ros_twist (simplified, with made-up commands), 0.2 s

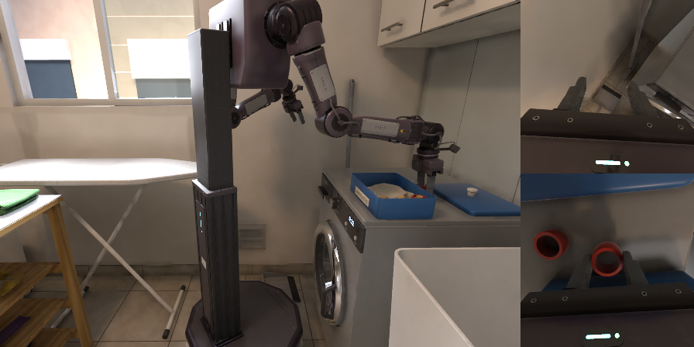R 545 -397 49, 9 -5 -99, -50 -87 0, 44. L 496 286 232, 52 8 -85, 2 -100 -8, 60. Base. Camera -451 -899 407, 49 82 -30, 86 -51 0

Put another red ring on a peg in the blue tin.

right_twist: {linear: {x: -0.011, y: 0.000, z: 0.186}, angular: {x: 0.00, y: 0.00, z: 0.00}}
right_gripper: {position: 0.036}
left_twist: {linear: {x: 0.000, y: 0.000, z: 0.000}, angular: {x: 0.00, y: 0.00, z: 0.00}}
left_gripper: {position: 0.060}
cmd_vel: {linear: {x: 0.000, y: 0.000}, angular: {z: 0.00}}
